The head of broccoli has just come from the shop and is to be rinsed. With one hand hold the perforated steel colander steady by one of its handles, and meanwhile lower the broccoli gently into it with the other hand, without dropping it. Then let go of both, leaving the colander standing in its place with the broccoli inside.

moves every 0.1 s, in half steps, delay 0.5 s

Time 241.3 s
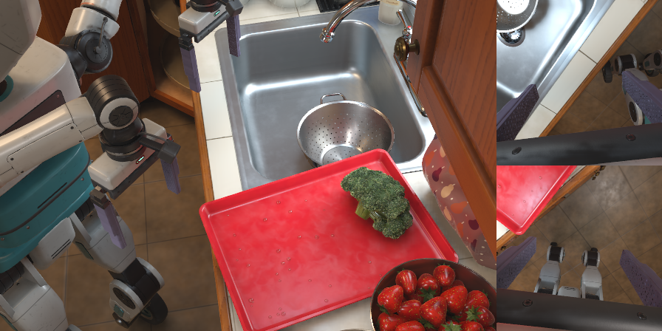C549 R441720417500600500441500419128e374666386 L465730522500600500441500419128e424673584

hold
L502500501500498500500
L505504504500494500500
L511510510501486498500e499508506
L519518516500476496500e502518510
L526524521500466496500e502524514
L530532525499456493500e500526513
L535538529500448491500e502532514
L538544533500444491500e504536515
L540552532500440491500e508540515
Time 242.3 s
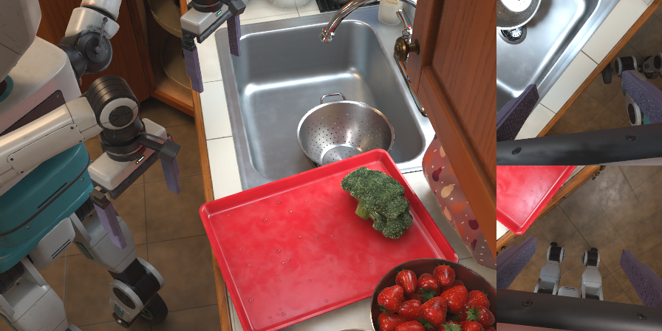C549 R441720417500600500441500419128e374666386 L466731523501600500445501416128e424674584

L543558531500436491500e514546513
L542562528499434488500e515548509
L542564524500432487500e514544509
L540564519498434486500e514544507
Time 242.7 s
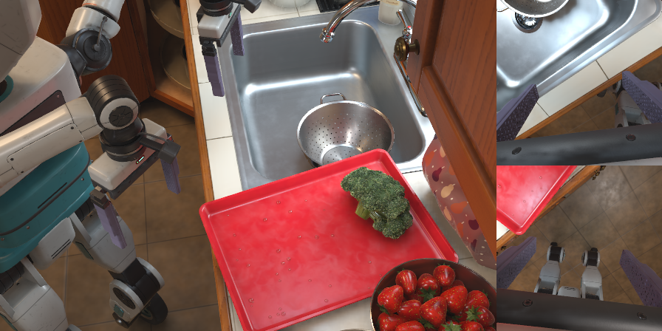C549 R441720417500600500441500419128e374666386 L474739529506600501480502402128e424682588

L538564513498436486500e518544504
L537560506499440484500e522540499
L535556501497444483500e525538494
L535550496496448480500e523534493
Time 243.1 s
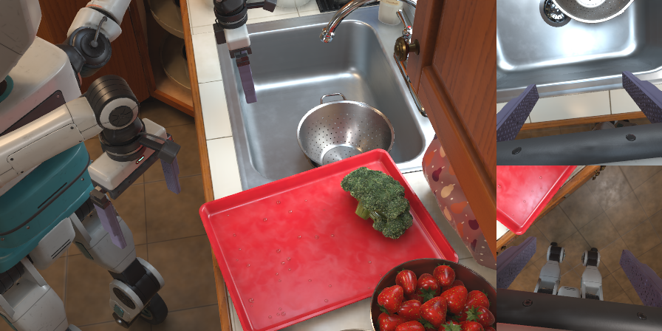C549 R441720417500600500441500419128e374666386 L482750535511599503523501403128e427690590

L531546495496454480500e520534494
L528540491495460482500e522528490
L526532488495466482500e519520491
L522526486494470484500e517514492
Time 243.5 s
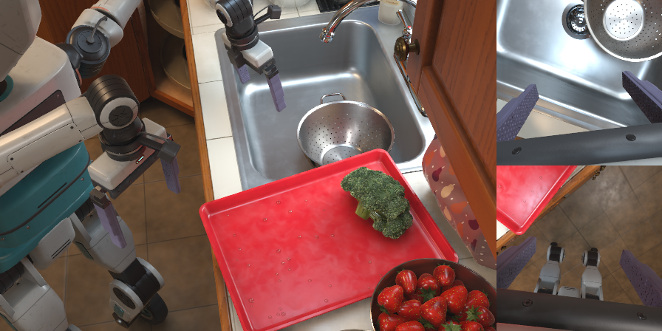C549 R441720417500600500441500419128e374666386 L491764538519598509566494425128e431699590

L519520487493476486500e514514493
L514514489496482489500e513512495
L510510493497488492500
L504506495498494495500
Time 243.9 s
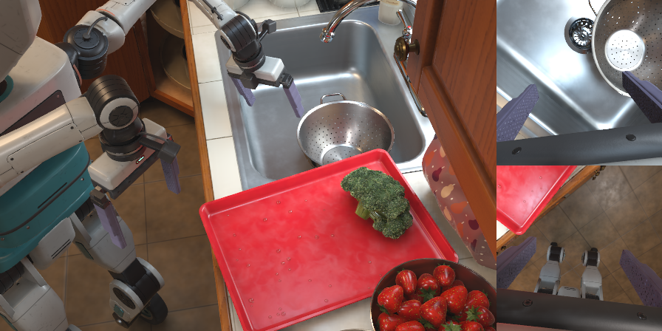C549 R441720417500600500441500419128e374666386 L498775537528595514586482453128e436707589

L501502498
hold
hold
R500502500503504499495 L509510504500500500460
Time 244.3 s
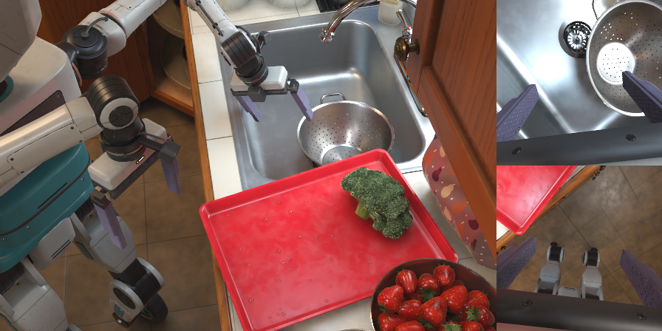C549 R441720417500600500441500419128e374666386 L502779534535592516591470472128e440710587

R500502500506510496482 L521522507500500500460
R500504500512518493500 L533536509500500500460
R498506499516524490479 L541546511500500500460
R498506499518526489500 L537552511500500500460
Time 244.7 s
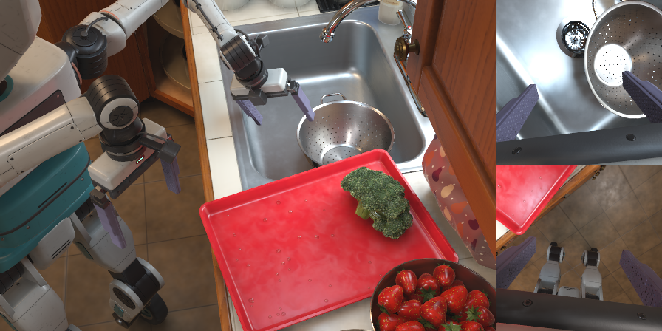C549 R441720417500600500441500419128e374666386 L503780533537592516591468473128e440710586

R500506500521528488486 L528552511500500500460
R500506500521528488500 L523552508500500500476
R498506499521528488485 L521550507
R500506500520528490500 L516542508
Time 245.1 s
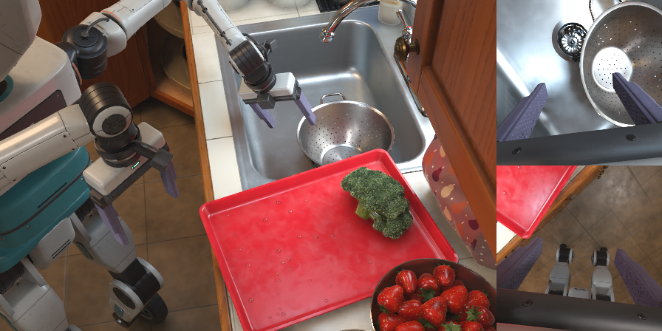C549 R441721417504600506433508426101e372666382 L508786535536592517591469473089e442711585

R500506500518528489486 L513530506498500499464
R501506498519530487500e454506470 L506516505
R499504497521530488486
R499502497521528488500
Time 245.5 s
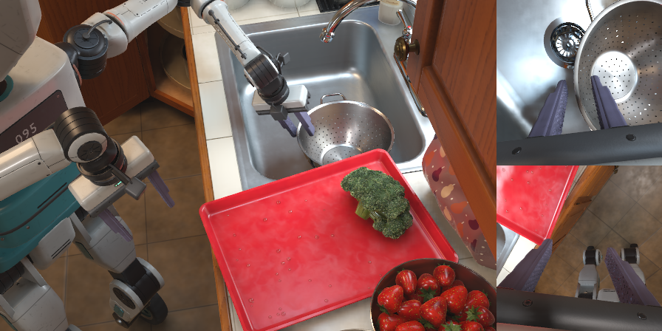C549 R441722417517597519421524444072e364669373 L514798537536592517591469473036e446713582

R502504496518528489487
R502504496518526489500 L500500500
R499504497518524489495
R499504497514518493500
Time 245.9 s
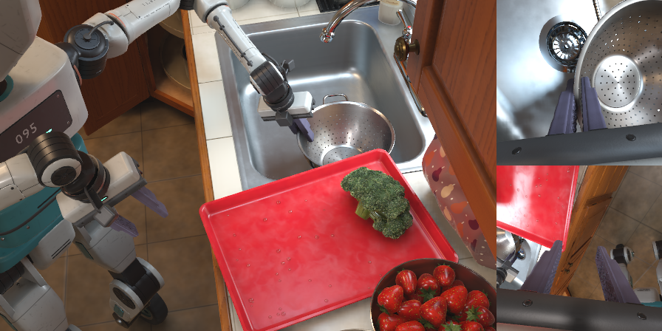C549 R441723417533590529414541471037e352671364 L517803538536592516591469474008e447714581

R501502498509512495500
R502500501504506497500
R500500500
hold
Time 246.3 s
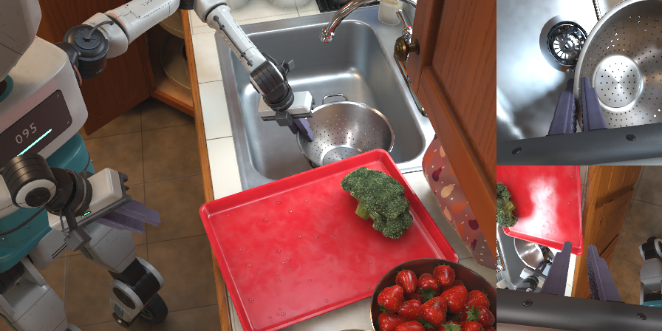C549 R441724416545583533414550492019e345674360 L517803538536592516591469474008e447714581

hold
L493488506503506499500
L482472514503512499500
L471446524499520497500
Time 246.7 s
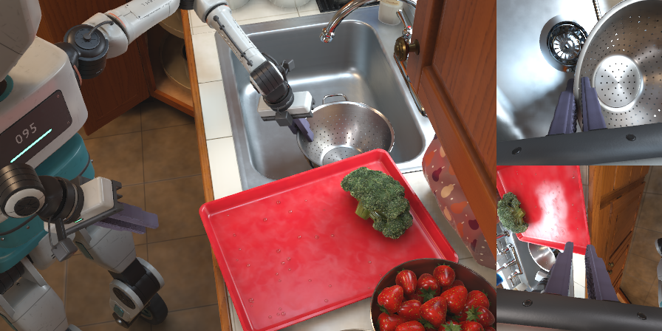C549 R441724416551580533415553502019e341675358 L517803538536592516591469474008e447714581

L461424532499528497500
L457414531499532497500e411464549
L457416522499532497500
L460420506499534497500
L465420490499536497500
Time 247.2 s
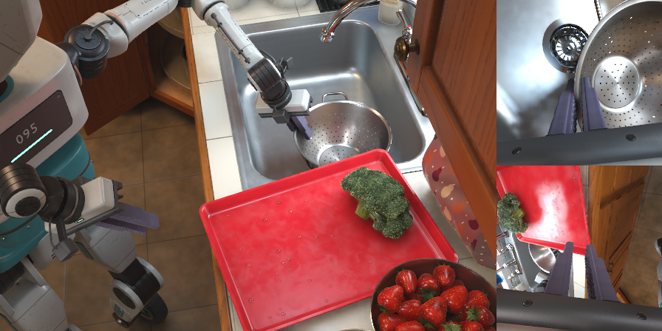C549 R441725416550580533415553502019e341675358 L515801540536592516590470469008e445713583

L468422478499536497500
L470424475499536497500
L471426471498536499500e470504508
L476426467498538499500e485510504
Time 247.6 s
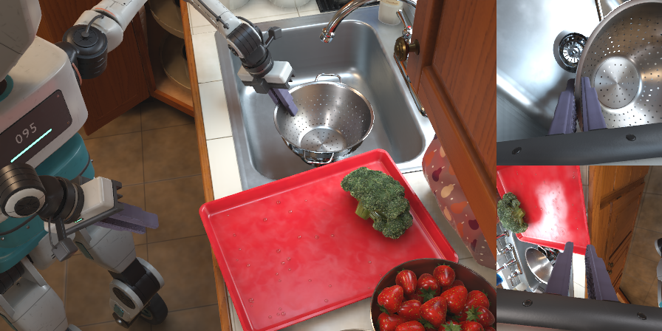C549 R441724416550580533415553502019e341675358 L506784546539592506581469449008e427705593

L482432458498538499500
L488436450499536497500
L493444439497536496500
L499454431496534498500
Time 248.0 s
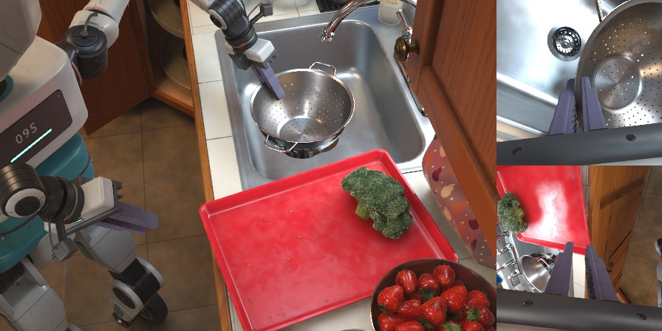C549 R441724416550580533415553502019e341675358 L498768543539592495563469429008e416702596

L505468418498532499500
L510482403498530499500
L514492394496530498500
L516496390496530500500
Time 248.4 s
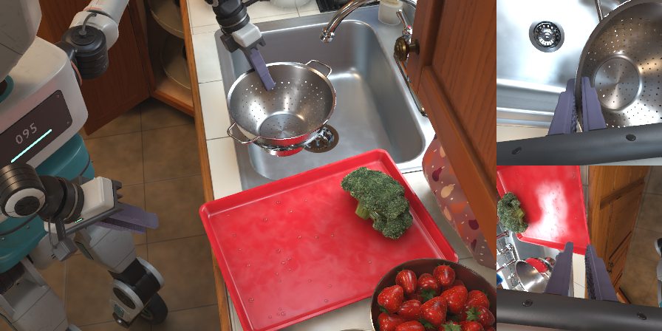C549 R441724416550580533415553502019e341675358 L493753534536592485540470413008e417704596

L516496390496528500500
L514498390496528498500
L514498390496528498500
L514496390496528500500e569514419
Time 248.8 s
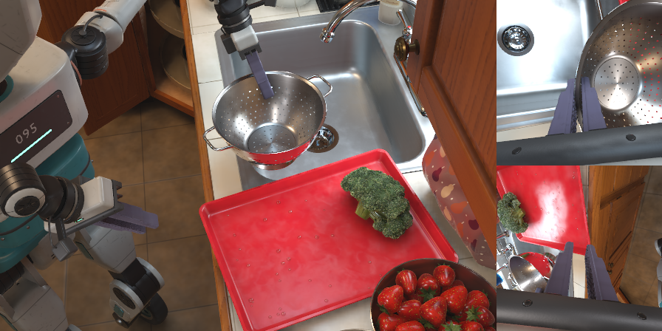C549 R441724416550580533415553502019e341675358 L494746513530592476515470406008e437708588

L516496390496528500500e559510417
L516496390496528500500e552510412
L514498390496528500500e545510408
L512500393496528498500e536502413
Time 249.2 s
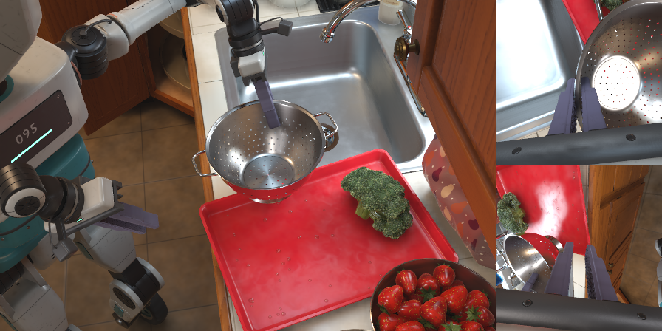C549 R441724416550580533415553502019e341675358 L497746493524592470496470405008e452712576

L512508408496524498500
L511518430496518500500
L506534463496510500500
L501546489
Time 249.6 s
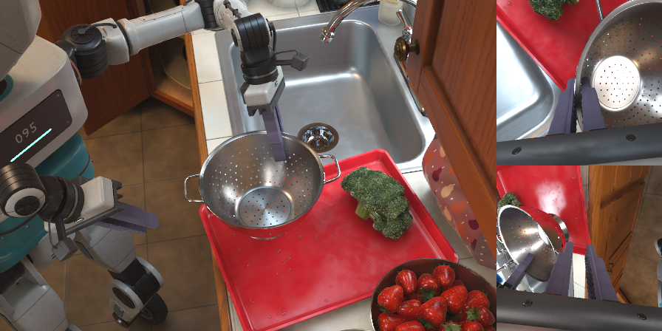C549 R441724416550580533415553502019e341675358 L500746468517592466476470408008e467715556

L500538500
L499524502
L499512502
hold
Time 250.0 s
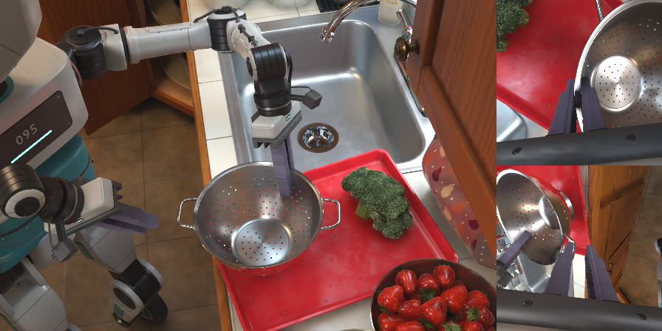C549 R441725416550580533415553502019e341675358 L503748448511592463459470414008e473716538

hold
hold
L498502499500500500524
hold
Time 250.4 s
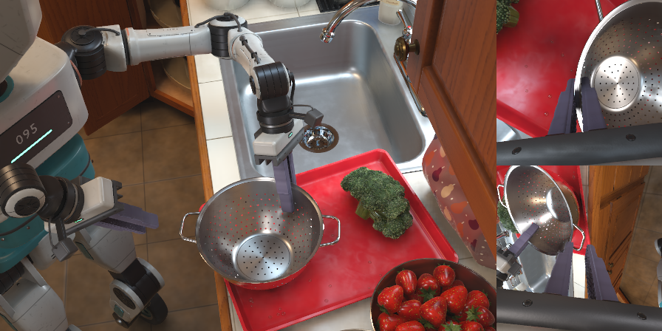C549 R441724416550580533415553502019e341675358 L503757447510592462458469415008e472720539

hold
L501502498
hold
hold
L498492504
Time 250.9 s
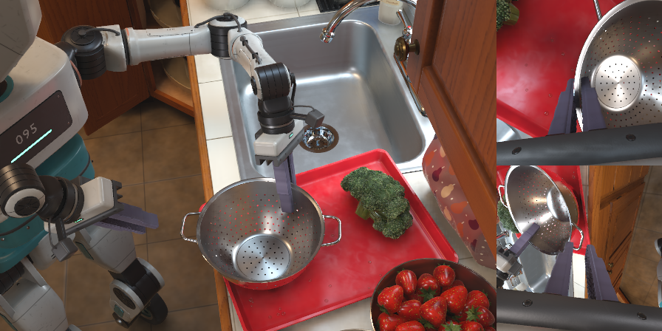C549 R441724416550580533415553502019e341675358 L503757447510592462459469414008e472720539

L498476510
L495450520
L492424532
L501420540500502496540
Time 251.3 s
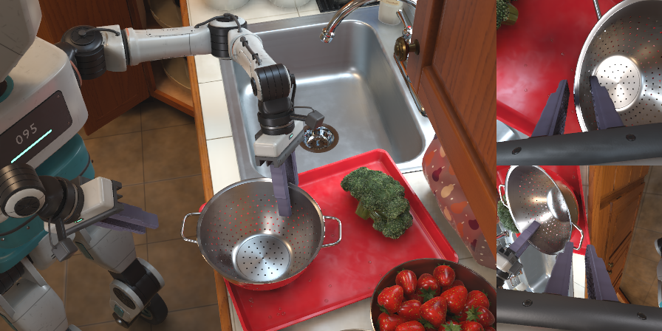C549 R441724416550580533415553502019e341675358 L503757447510592462458469415032e472720539

L517436543501506489540
L539464545502510481540
L563492545504514473540
L578508545504516469540
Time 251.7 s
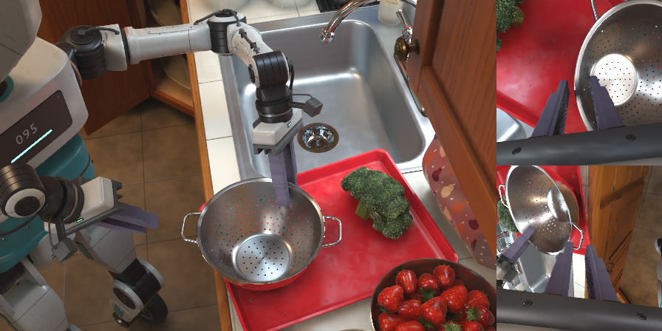C549 R441724416550580533415553502019e341675358 L502750450510592462458469415032e472718540

L583514545503518466540e481506544
L581512544503516466540e482500543
L575512542503516466536
L564510534502514472500
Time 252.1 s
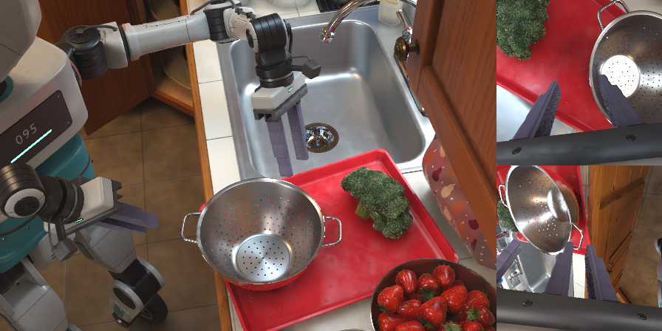C549 R441724416550580533415553502019e341675358 L508738459518590461450474417069e471714545

L545506526501510478500
L526502515501504487500
L511500505
hold
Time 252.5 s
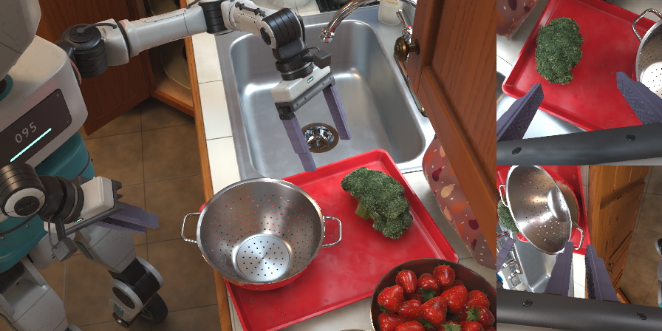C549 R441725416550580533415553502019e341675358 L525741469535585460436490424112e468714554

hold
hold
hold
hold
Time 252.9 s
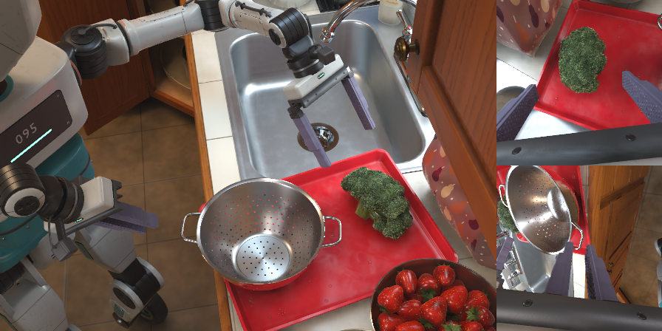C549 R441724416550580533415553502019e341675358 L534742474543580458430500428128e465716559

R505512509500502500500 L509508486
R512526521500504500500 L518514471
R521548536500506500500e532486517 L529526456
R525562547500506500500 L537534449
R526558543500504500500 L535546454
R526552534500504500500 L532552464
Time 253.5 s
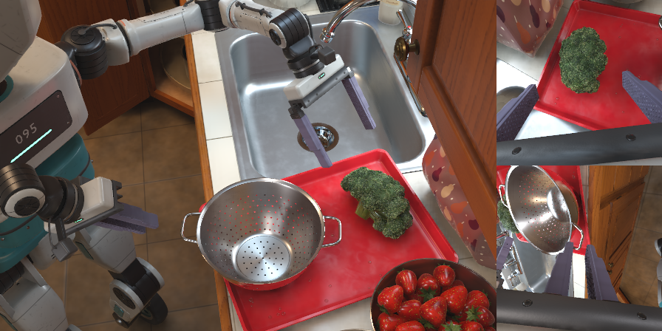C549 R441725416551580533415553502019e341675358 L534742473543580458430500428128e465716559

R528548524 L531554471
R528544520 L529554471
R525538514 L529554471
R519530511 L528554473
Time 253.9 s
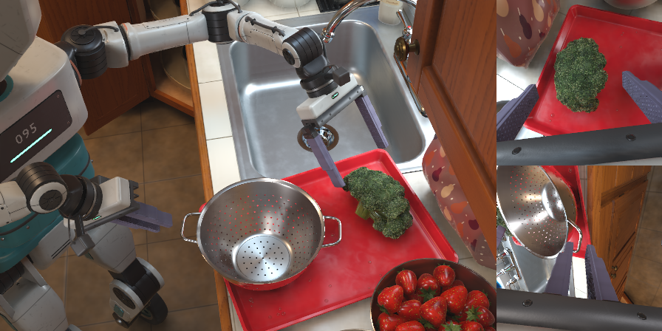C549 R446736425551580531415553505019e348673361 L541748464543580458430500428128e469718550

R511516505 L524544476
L519534482
L511518492
hold
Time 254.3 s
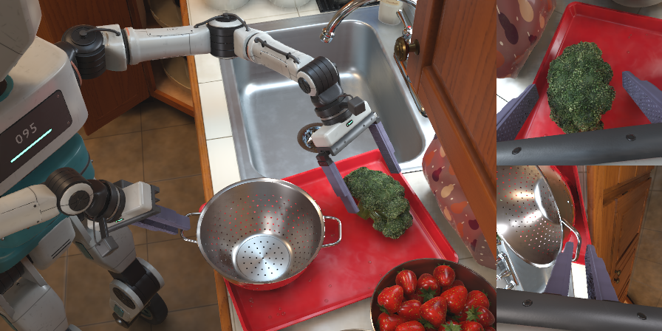C549 R452746430552580530415553506019e358674365 L547760457543580458430500428128e471722542

R499500502
R499500502500500500492 L500500500500500500492
L500500500
R500500500500500500492 L500500500500500500492
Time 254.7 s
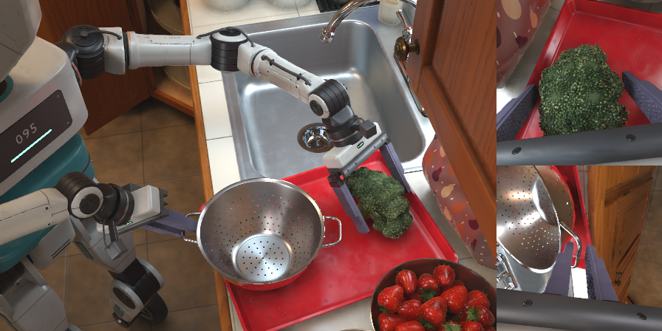C549 R454749431552580530415553506019e361675366 L552769452543580458430500428128e472726535

R500500500500500500496 L500498500500500500492
hold
R500500500500500500497
L500500500
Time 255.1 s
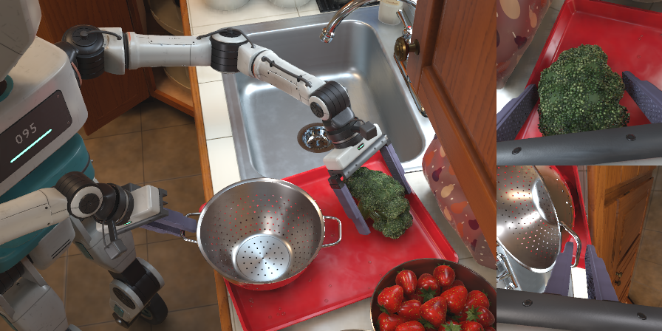C549 R454749431552580530415553506018e361675366 L552770452543580458430500428125e472726534

L500500500498500499492
hold
L500500500500500500492
hold
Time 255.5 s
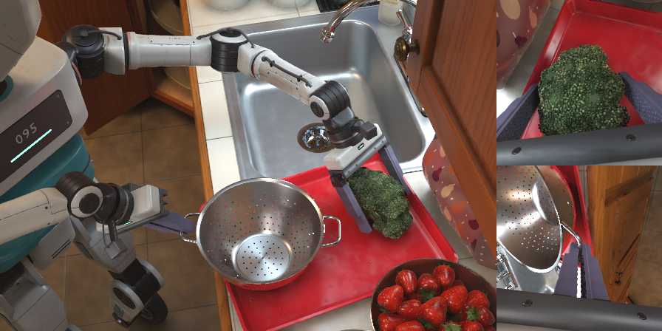C549 R454749431552580530415553506006e361675366 L552769452543580458430500428111e472726534

L500500500500500500492
hold
L500500500500500500492
hold
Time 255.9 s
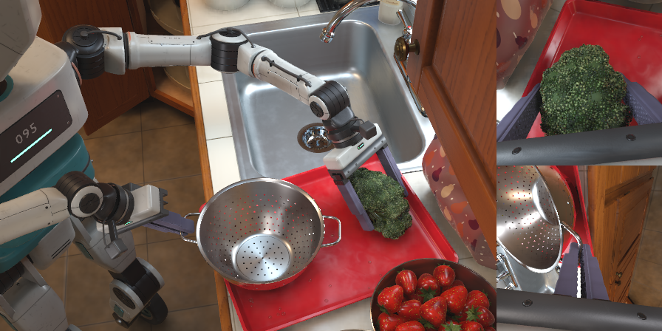C549 R454749431552580530415553506006e361675366 L553769452543580458430500428102e472726535

hold
L500490500
L500476500
L496452498498498499500
L495434497500494500500e505466498
L493412497500492500500
L489398495500492500500
L481402493502490501500
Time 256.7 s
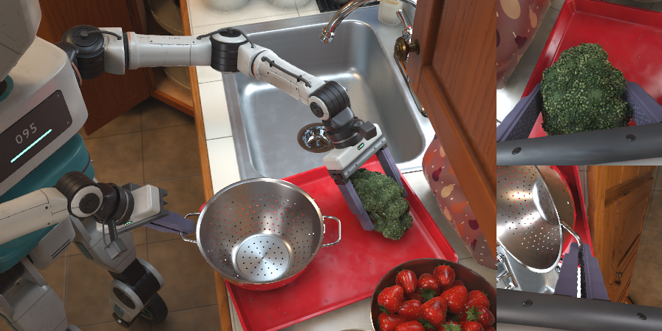C549 R454749431552580530415553506006e361675366 L552769452543580458430500428101e472726534

L473412487501490503500
L458430481501490503500
L443448476503490504500
L428468469504492506500
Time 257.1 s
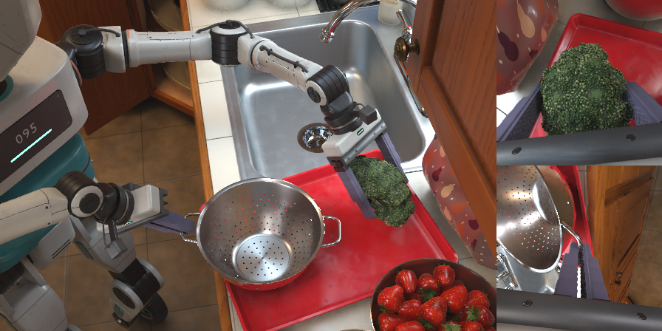C549 R454749431552580530415553506006e361675366 L552756452545580460433500426101e473720534

L416482463503492508500
L407494459505490509500e501488474
L401498456505490509500e501484470
L399502455505490509500
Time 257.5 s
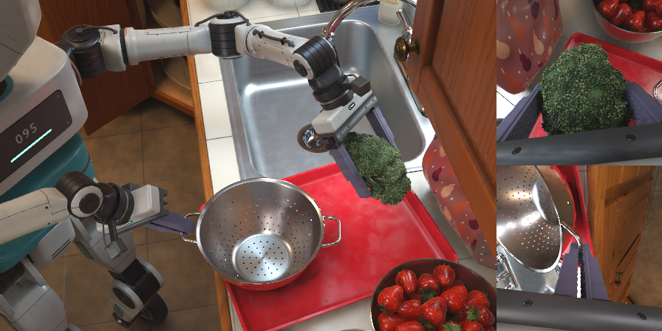C549 R454749431552580530415553506006e361675366 L545737449547581464439500421101e474712530

L399502455505492509500
L401502456507492510500
L405502458507490510500
L419514465503492508500e494490455
